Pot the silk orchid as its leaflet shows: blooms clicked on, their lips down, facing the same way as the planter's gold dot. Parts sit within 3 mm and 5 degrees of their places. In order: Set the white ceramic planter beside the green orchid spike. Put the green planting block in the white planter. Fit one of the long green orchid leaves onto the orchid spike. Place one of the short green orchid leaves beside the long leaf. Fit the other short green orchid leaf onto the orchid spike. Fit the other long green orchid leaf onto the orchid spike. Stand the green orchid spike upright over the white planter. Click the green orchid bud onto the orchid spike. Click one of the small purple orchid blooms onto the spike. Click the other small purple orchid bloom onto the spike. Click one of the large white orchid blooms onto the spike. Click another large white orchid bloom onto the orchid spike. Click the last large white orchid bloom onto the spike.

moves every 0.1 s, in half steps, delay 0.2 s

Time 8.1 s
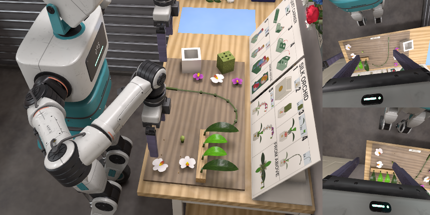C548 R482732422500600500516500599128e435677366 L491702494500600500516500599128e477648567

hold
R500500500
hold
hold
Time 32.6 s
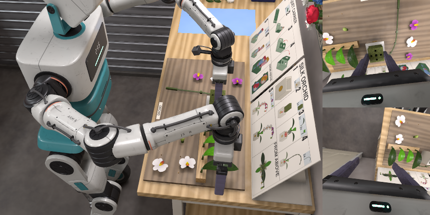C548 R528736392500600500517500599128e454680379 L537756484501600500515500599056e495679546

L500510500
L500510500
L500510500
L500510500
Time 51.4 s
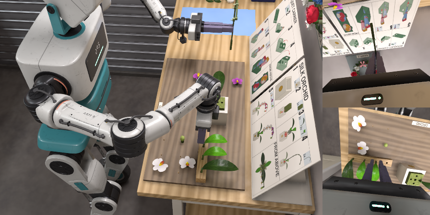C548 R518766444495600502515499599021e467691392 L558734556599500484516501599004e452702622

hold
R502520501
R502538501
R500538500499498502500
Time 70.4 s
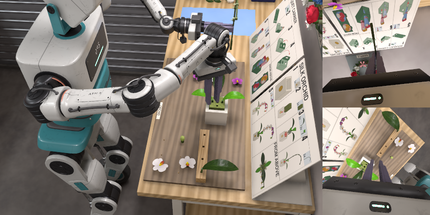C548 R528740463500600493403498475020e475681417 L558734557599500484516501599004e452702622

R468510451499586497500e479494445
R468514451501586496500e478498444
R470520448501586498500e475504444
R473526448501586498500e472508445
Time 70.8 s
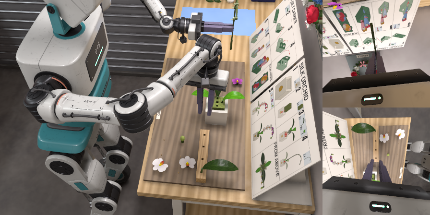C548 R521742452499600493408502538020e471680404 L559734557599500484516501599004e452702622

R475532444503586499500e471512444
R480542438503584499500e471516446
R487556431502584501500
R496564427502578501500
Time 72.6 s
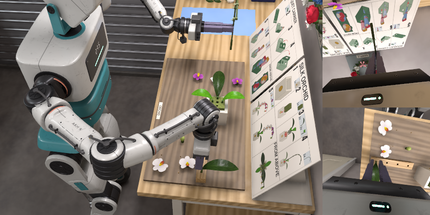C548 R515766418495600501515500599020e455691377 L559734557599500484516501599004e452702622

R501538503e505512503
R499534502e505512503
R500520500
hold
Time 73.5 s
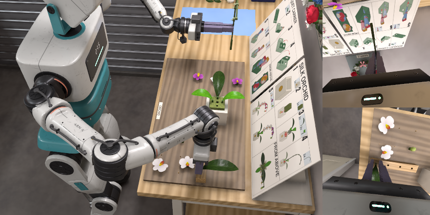C548 R515774418495600501515500599020e456693378 L559734557599500484516501599004e452702622

hold
hold
hold
R501490498
R503480499
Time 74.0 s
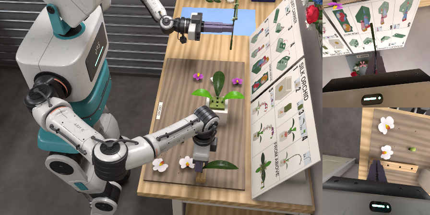C548 R514774418495600501515500599004e456693378 L558734557599500484516501599004e452702622

R503474499
R502472501
R502470501
R500468500
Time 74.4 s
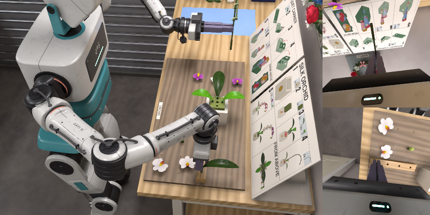C548 R515770418495600501515500599003e456692378 L558734557599500484516501599004e452702622

R500468500
R500472500
R500484500
R500494500
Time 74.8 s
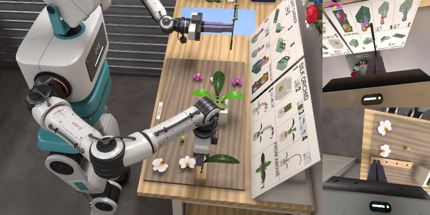C548 R515763418495600501515500599003e455690377 L559734557599500484516501599004e452702622

hold
hold
R509494526500510500500
R519488557500520500500e530488535
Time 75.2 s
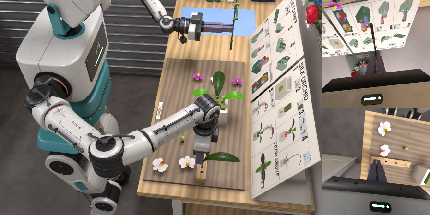C548 R515761418495600501515500599003e455689378 L559734557599500484516501599004e452702622

R527478584497536501500e542480555
R532468599497552498500e551474574
R533464607495568497500
R534460603496580495500
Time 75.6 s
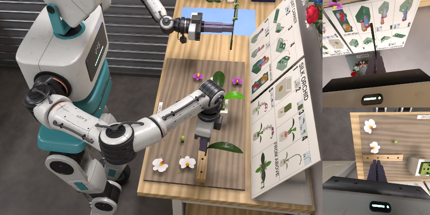C548 R520758432495600501535501594003e461686385 L559734557599500484516501599004e452702622

R532460599496588495500
R531462596496590495500
R532462599498588496500e525476599
R533462600499584494500e519476607
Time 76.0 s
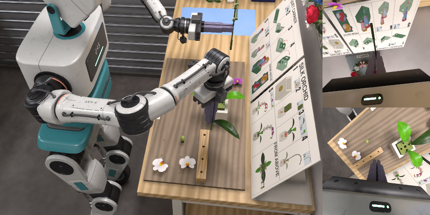C548 R527749454497600499582503557003e471681403 L559734557599500484516501599004e452702622

R533470597499570494500
R530486588498554496500
R522516563499540497500
R515544539501526496500
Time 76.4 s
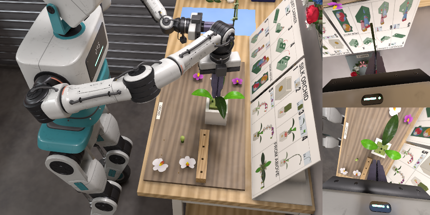C548 R534742475499600498600501503003e475678427 L558734557599500485515501599004e452702622

R509550516502514497500
R502542504501506498500
R501522498500502500500
hold
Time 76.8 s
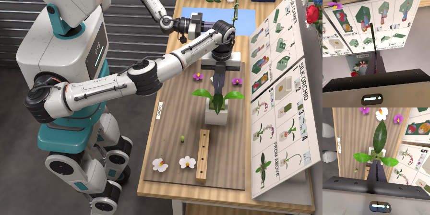C548 R536750483500600499599500486003e477683438 L559734556599500484516501599004e452702622

R500500500
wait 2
R500502500
R498506499500502500500
R498510499
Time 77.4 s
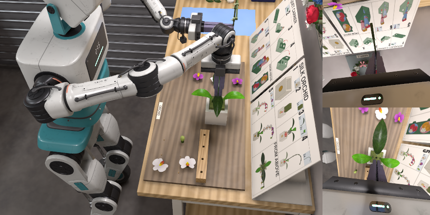C548 R536752483500600498599500485003e477685438 L559734557599500484516501599004e452702622

R500510500
R500510500
R500510500
R500510500
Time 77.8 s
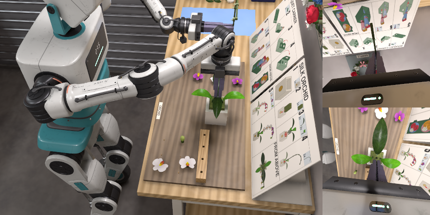C548 R536754483500600498599500484003e477685437 L559734557599500484516501599004e452702622

R500510500
R500512500
R500510500
R500510500
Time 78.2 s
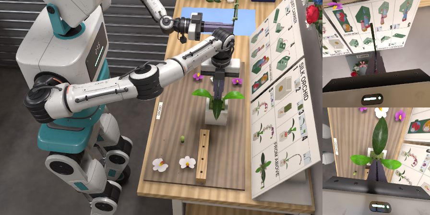C548 R536756483500600499599500484003e477686437 L559734557599500484516501599004e452702622

R500510500
R500510500
R500510500
R500510500
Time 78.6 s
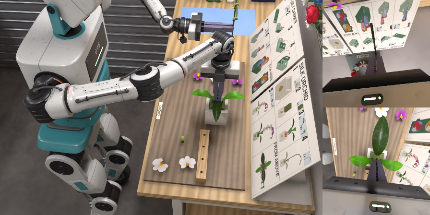C548 R536759483500600498599500484003e477688437 L559734557599500484516501599004e452702622

R500510500e503498507
R500510500
R500510500
R500510500
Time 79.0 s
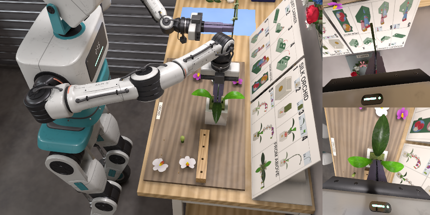C548 R536761483500600498599500484003e478688437 L559734557599500484516501599004e452702622

hold
hold
R500500500500500500510
R500500500500500500506
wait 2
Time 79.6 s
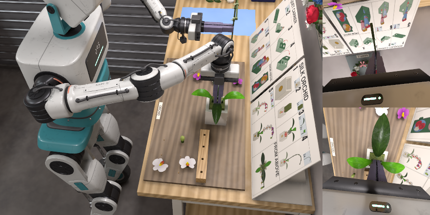C548 R536762483500600498599500484003e478689437 L558734557599500484516501599004e452702622

hold
hold
R500496500 L498498496
R500476500 L494492474
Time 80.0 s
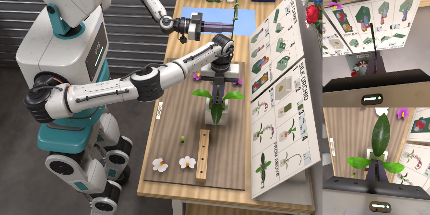C548 R536762483500600498599500484008e478689437 L559734557599500484516501599004e452702622

R498452499500498500532 L488480446
R488436492500492500500 L478462422
R476432481500488500500 L471444410
R454444461499482502500 L463434405e564482463
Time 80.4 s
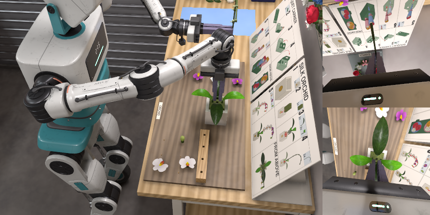C548 R536755483500600498599500486011e477686437 L557731549599500485515501599004e455702621

R432460444501474503500e479454396 L459436404e571478452
R416474431502466501500e470458380 L460456398501500498500e586486430
R410484426502458501500e463470383 L462480389e599498405
R405488426501452503500 L466500383e598512385
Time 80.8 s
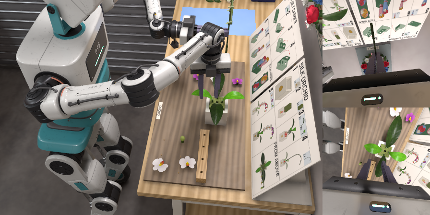C548 R524744473501600498600499502041e474677422 L548717528599500484516501599004e468699612

R405488426501452503500 L472512382e588518371
R407486427501454503500 L473522383e571528367
R408486425501458503500 L474534388e552536371
R411484428499466504500 L478552408e531544390
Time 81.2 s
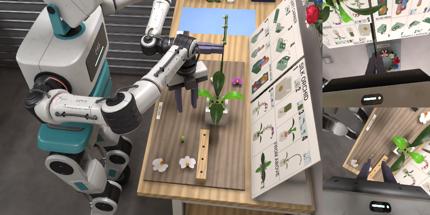C548 R504741457502600499593499536041e464672397 L541718503599500485515501599004e488700588

R417482434499476504500 L484562431e515544418
R433482449501484503500 L491556463e504534455
R453486463501490503500 L496544488
R476492481 L500524500
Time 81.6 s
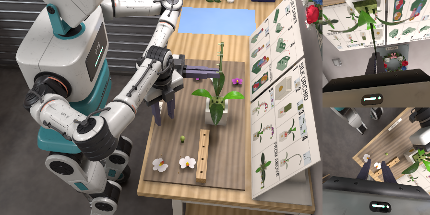C548 R486737443502600500583499556041e450672379 L537729485599500485515501599004e496709564

R493498495498498503500
hold
hold
hold
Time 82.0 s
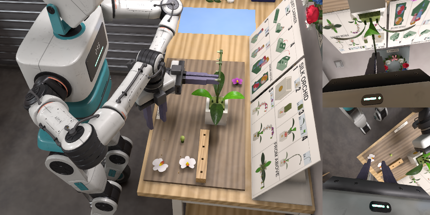C548 R481736439500600500581500559041e444672374 L537734484599500484516501599004e496713562

hold
L502504501
L502510501
L502512501
L501510498
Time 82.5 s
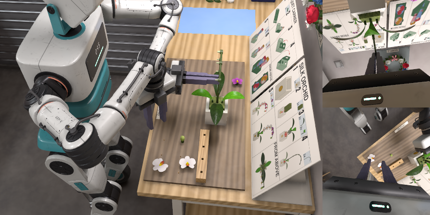C548 R481736439500600500581500559041e445672374 L537734484599500484516501599004e496713562

L498512499
L498512499
L500512500
L500512500
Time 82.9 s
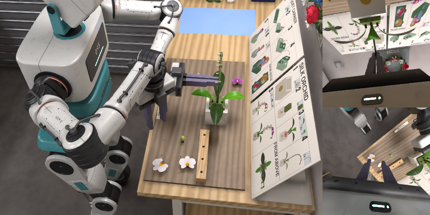C548 R481736439500600500581500559041e445672374 L537737484599500484516501599004e496715562

L500510500
L500510500
L500512500
L500512500e500500493
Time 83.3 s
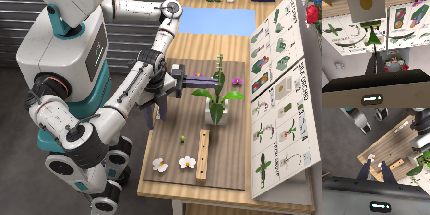C548 R481736439500600500581500559041e445672374 L537739484599500484516501599004e495716562

L500510500
L500510500
L500512500
L500512500
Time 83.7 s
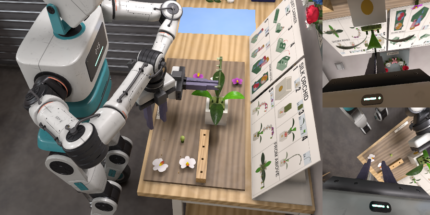C548 R481736439500600500581500559041e445672374 L537741484599500484516501599004e495717561

L500512500
L500510500
hold
hold
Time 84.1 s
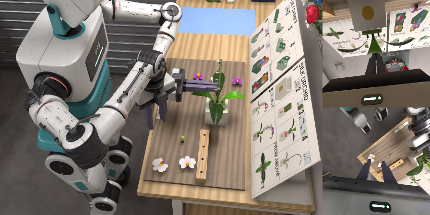C548 R481736439500600500581500559041e445672374 L537744484599500484516501599004e495718561

hold
L500500500500498500520
hold
L500500500500500500500
L500500500
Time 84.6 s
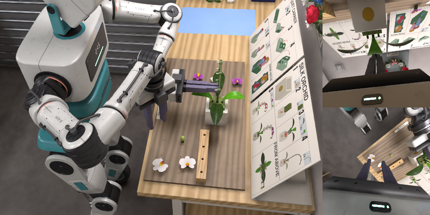C548 R481736439500600500581500559041e445672374 L537745484599500485515501599004e495719561

hold
hold
R512492496508502498460 L489500502
R534478492519504496500 L467500506
R558464486534504492500 L446496502508506503504e493520510
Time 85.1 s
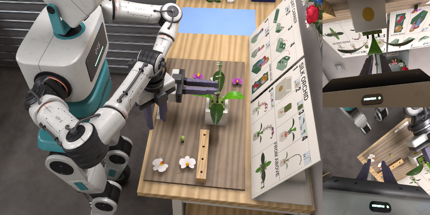C548 R481736439500600500581500559041e445672374 L537745484599500485515501599024e495719561

R577450482549504485500 L434488491521518505500e493512524
R594438479560502476500 L434470472535528509500
R603432480565496462500 L440452449550534519500
R606432480559482453500 L452454436555532530500e521412480
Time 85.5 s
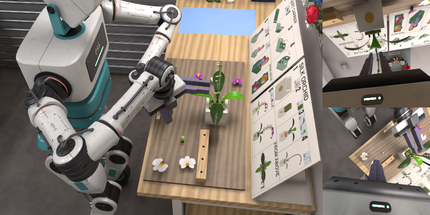C548 R493728437507597524582481554000e438678367 L527743484598503479521494597024e494721563

R606432483546468447500 L463476436549522538500e515422452
R601436487533458448500 L472510449539510546500e512442447
R591444491523454455500 L474544463533502554500
R584450494515456464500 L475568473529498561500
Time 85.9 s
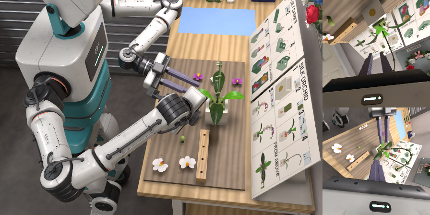C548 R516713432527572564561436546000e431688362 L516735472588533465546467583028e497706559

R575458500509464472500e588490562 L475590476525496570500
R560470512506472477500e578486563 L475604473519492578500
R532492531504478483500e546496543 L469604464513492574500
R506512545502484489500 L466594458506494562500
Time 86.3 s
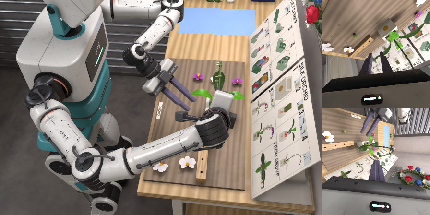C548 R534702430521555581525417549000e449690372 L510749465563575477559473576028e498705549

R495516547501488491500 L471570461502496543500
R492514543503490492500 L477546470501498527500
R495508525502494497500 L487522484
hold
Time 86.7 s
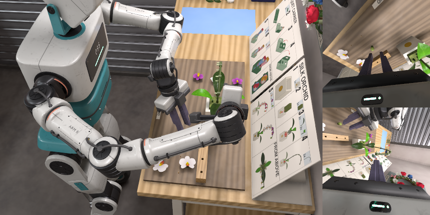C548 R537703439515551585510414550000e456691378 L504768457523596486563497578028e496715540

R500500500
L502500501500500500500
hold
hold
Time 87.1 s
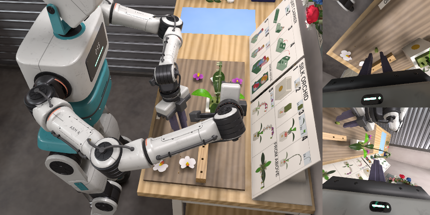C548 R537704442513550586508413549000e456692378 L502771455518597486563500578028e495717538

L502516501
L502534501500498500500
L501540503
L501534503
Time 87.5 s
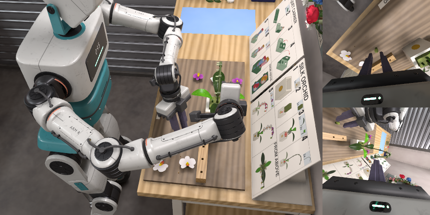C548 R537704442513550586508413549000e456692378 L502772455518597486563500578028e495717539

L502526501
L500520500
L500510500
L500504500
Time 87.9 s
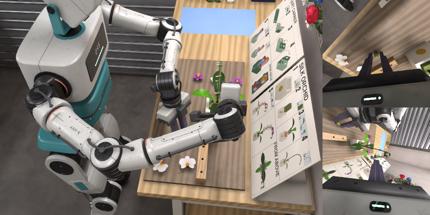C548 R537704442513550586508413549000e456692378 L502780455517597486562500578028e494721539

hold
L500500500500500500483
hold
hold
hold
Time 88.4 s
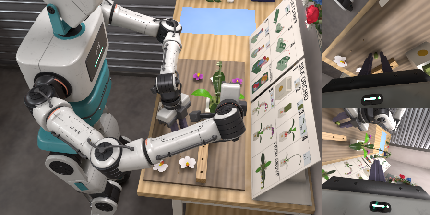C548 R537704442513550586508413549000e456692378 L503781455518597486562500578028e494722539

hold
hold
L500494500500500500494
L500484500
L500476500
